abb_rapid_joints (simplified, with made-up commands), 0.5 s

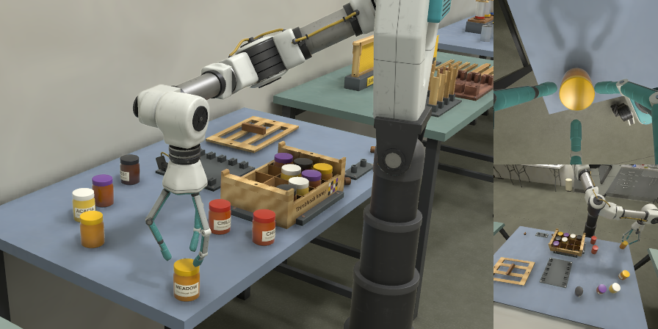R joints 61 -12 -87 70 -120 89 50, 357 266 97, 0 -1 -100, -85 -53 1, 56, tips 0 -34 199, 29 17 200, -30 18 199. Torso joints 481. Base. Camera -217 1395 800, 34 -86 -37, -92 -38 3
MoveAbsJ [60.9,-12.1,-86.9,70.4,-120.0,89.3,49.8], v10, fine, tool0;
g_MoveTo 55.8;
Set_thumb [0.0,-34.1,199.1];
Set_index [29.4,17.3,199.6];
Set_middle [-29.9,17.6,199.3];
Set_torso [480.6];
Set_base [0.0,0.0,0.0];

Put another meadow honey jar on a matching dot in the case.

MoveAbsJ [60.9,-11.9,-87.0,70.7,-120.0,89.2,49.9], v10, fine, tool0;
g_MoveTo 56.2;
Set_thumb [0.0,-33.6,199.1];
Set_index [29.8,17.4,199.7];
Set_middle [-30.0,17.6,199.2];
